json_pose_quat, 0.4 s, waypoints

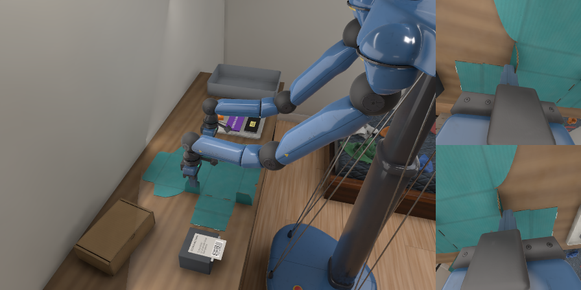R 609 -142 67, 0 -1 -100, 0 -100 1, 0. L 609 118 68, 0 1 -100, 0 -100 -1, 0. Base. Camera 278 969 1004, 20 -75 -63, -96 -26 1
{"right": {"position": [0.609, -0.142, 0.067], "rotation": [0.003, 1.000, 0.001, 0.001], "gripper": 0.000}, "left": {"position": [0.609, 0.118, 0.068], "rotation": [0.003, -1.000, 0.000, 0.000], "gripper": 0.000}, "base": [0.000, 0.000, 0.000]}

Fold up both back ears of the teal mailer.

{"right": {"position": [0.607, -0.096, 0.037], "rotation": [0.000, 1.000, 0.001, 0.001]}, "left": {"position": [0.609, 0.072, 0.039], "rotation": [0.001, -1.000, -0.001, 0.000]}}
